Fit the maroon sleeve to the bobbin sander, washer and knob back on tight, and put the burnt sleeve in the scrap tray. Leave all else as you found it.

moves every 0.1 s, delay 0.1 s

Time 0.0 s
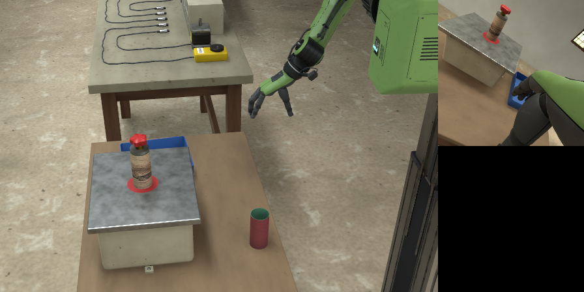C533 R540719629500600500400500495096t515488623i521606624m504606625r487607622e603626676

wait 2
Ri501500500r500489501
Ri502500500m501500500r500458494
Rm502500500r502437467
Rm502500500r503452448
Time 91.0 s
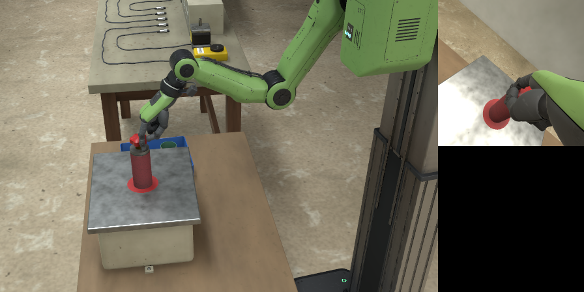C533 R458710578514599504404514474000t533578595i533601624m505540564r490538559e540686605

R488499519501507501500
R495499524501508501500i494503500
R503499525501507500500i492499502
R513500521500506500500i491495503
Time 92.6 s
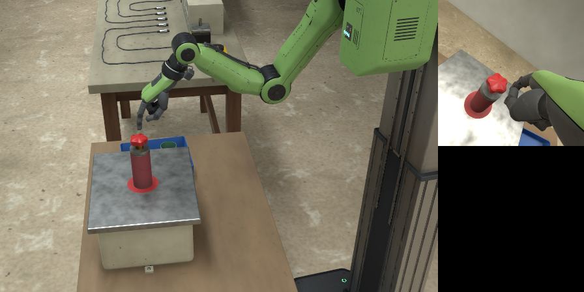C533 R458702590514599504402514489000t533578595i528609622m505540564r490538559e537685612

R498500501500501501500
R500500500
hold
R500500500500500500500
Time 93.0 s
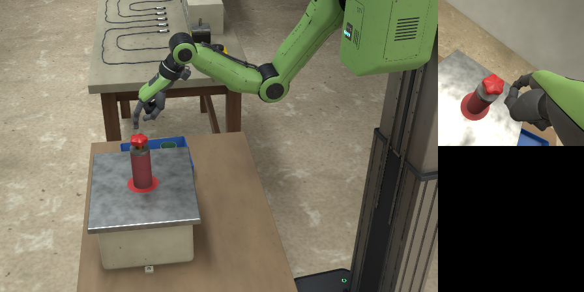C533 R457702591513599503401514490000t533578595i528610621m505540564r490538559e536684612

hold
Rt499498502
Rt498484516i499499501m500498512
Rt494458529i497498503m500510540r500501502
Rt489433527i496494504m500542556r500501504
Rt487435513i496496502m502564543r500501505
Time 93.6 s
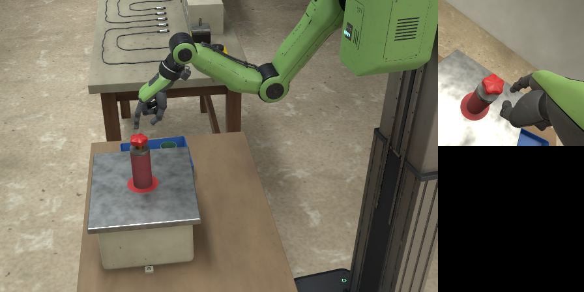C533 R457702591513599503401514490011t529550619i526609623m504542594r490538560e536684612

Rt488452500i498498501m501554518r500501504
Rt493475496r500502503
Rt496488497m500509499
Rm500503500
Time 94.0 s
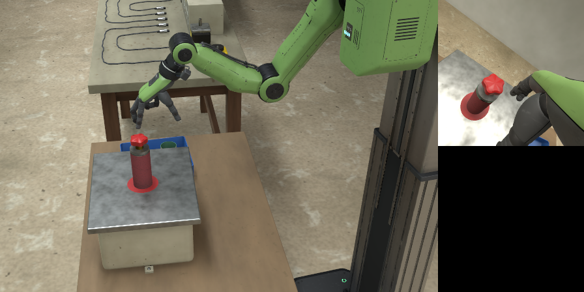C533 R457702591513599504401514490096t516491624i524605625m506604625r490540565e536684612

hold
R497499496501494503500t500511501i500492501m500491500
R492499488504484508500i500488501m500488500
R487499480509473513500t500513501i500487500m500488500
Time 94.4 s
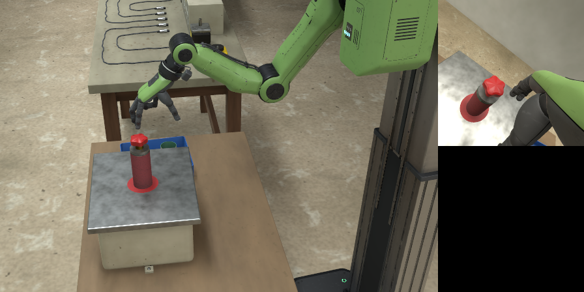C533 R455702590509599506402510483090t515495624i524599626m506600625r490540566e536684612

R482499473514464517500t500511500i500489500m500488500
R481502471517463517500t500504500i500501500m500497500
R483507475517467514500t500509500i500496500m500496500r500500499
R489513483513477509500t500502500i500497500m500497500r500500501
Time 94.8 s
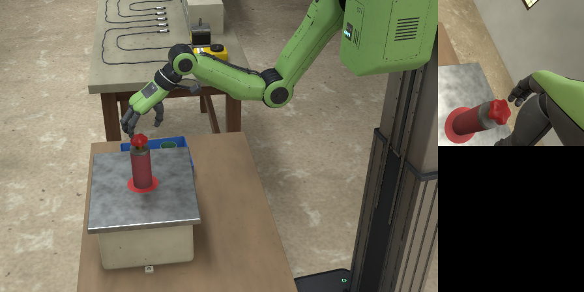C533 R447702580479595524422498438069t515506625i524591626m506590625r490540566e538685605

R495519492506490504500t500503500m500495500r500500501
R499517498t500509500i500491500m500488500
R501508499t500510500i500489500m500488500
R501501499500500500500t500510500i500489500m500489500
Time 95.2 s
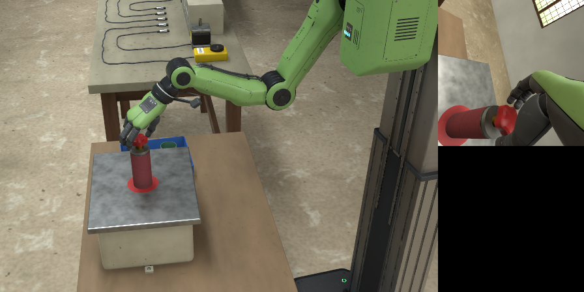C533 R444709577470591529431500427052t515514625i524581626m506580626r490540566e539685602

Rt500498500i500495500
Rt500503499m500497499
Rt501517496i499492498m500492497r500500497
Rt502530492i499487497m499488495
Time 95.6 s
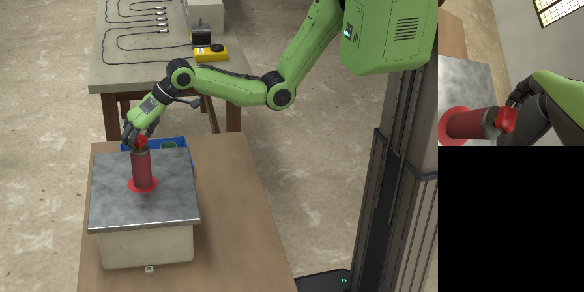C533 R444709576470591529432500427044t515516625i524575626m506574625r490540566e540685602

Rt503532491i499486496m499486495r500500497
R499499501495508496500i498484497m500484496r500500497
R497498502485522489500t503529493i498485497m500485496r500500497
R496498503479533485500t504527494i498486498m500486496r500500497
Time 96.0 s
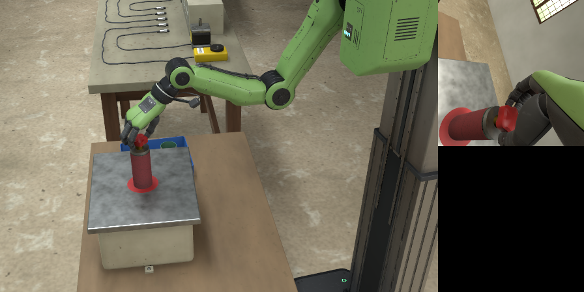C533 R444709577477594526425499434041t513518624i524574625m507574625r490540562e539685602

R496498505476537486500t506524495i499489498m499487497r500500497
R497499506476538490500t508520496i499492498m499490497
R499499505474538494500t511516498i499495499m499492498r500501497
R501500505473538499500t513512498i498496499m500495498
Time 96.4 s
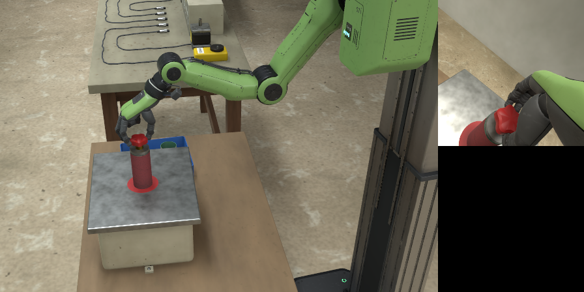C533 R443709577501600496402500483039t507519624i525572625m506572625r490541558e534682604

R503501504471537502500t514511499i498496499m500495499
R503501503476528503500t507505500i499498499m500497499
R501501503488514502500t499501500i500499500m500498500r500499501
Rt494499500i501500500m500499500
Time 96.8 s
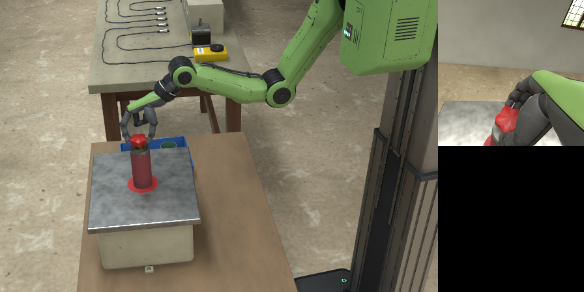C533 R444709577489592462404500528042t512518624i524574625m507576625r490541557e540687609

Rt496498500i500502500m499500500r500500501
Rt498497500i500503500m499502500
Rt501494500i500507500m499506500r500500502
Rt505493500i500508500m500509499r500499505
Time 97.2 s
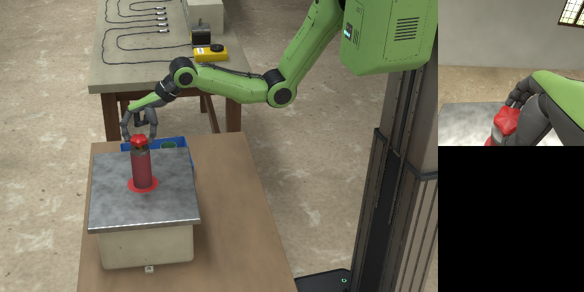C533 R444709578489592461404500529048t507514624i525577625m506577626r490541558e541687609

Rt506495500i499506500m500506500r500499506
Rt505498500r500500505
Rt503500500r500500503
Rr500500502
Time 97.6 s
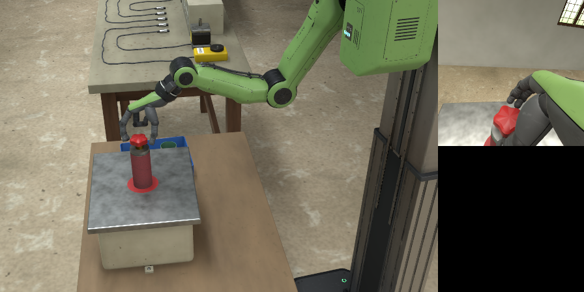C533 R444709578488592461404500529061t513509624i524584625m506585626r490540564e541687609

hold
hold
R500489499t501495500i500506500m500505500
R500477499502498500500
R502469499510489501500i500504500
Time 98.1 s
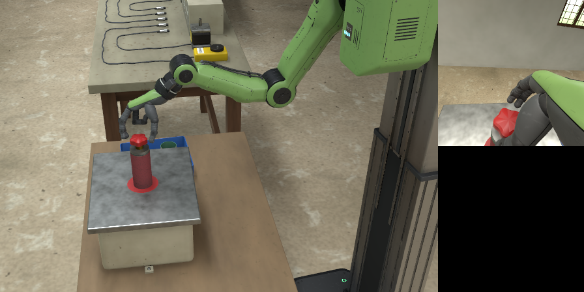C533 R444706578488592462404500529066t515506624i524588626m506587626r490540566e541687609

R504467498518480502500
R504469497521474500500
R504474496522473498500
R503481497518477498500
